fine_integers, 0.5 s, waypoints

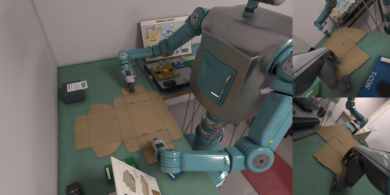R 404 -370 1, 1 10 -99, 8 99 10, 32, tips 16 14 108, 16 78 108, 6 44 74. L 443 118 0, 0 -10 -100, 8 99 -10, 32, tips 16 -14 107, 16 -78 108, 6 -44 74. Base. Camera 662 467 728, -29 -68 -67, -92 39 1
40429,-37002,61,1247,31301,1576,3237,1569,1359,10760,1593,7824,10766,617,4368,7444,44348,11803,14,1224,31332,-1531,3225,1609,-1371,10746,1590,-7834,10760,605,-4360,7442,0,0,0

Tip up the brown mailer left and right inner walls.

40500,-36281,1669,1192,31306,1708,1766,1508,1737,10591,1593,7840,10771,618,4369,7456,44206,11074,1537,1128,31357,-1706,1806,1512,-1662,10650,1584,-7850,10764,606,-4362,7453,-51,31,-2
